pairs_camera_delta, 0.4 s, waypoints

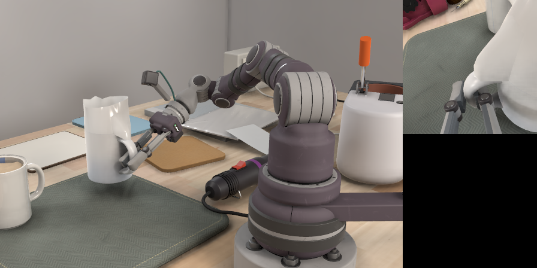R -117 43 935, -61 67 -42, -71 -23 67, 9. Camera 1340, 0 -94 -33

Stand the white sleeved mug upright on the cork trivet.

position x=+5 y=-19 z=+59 rotation rx=+0.0 ry=+23.8 rz=+8.7 grip=-9
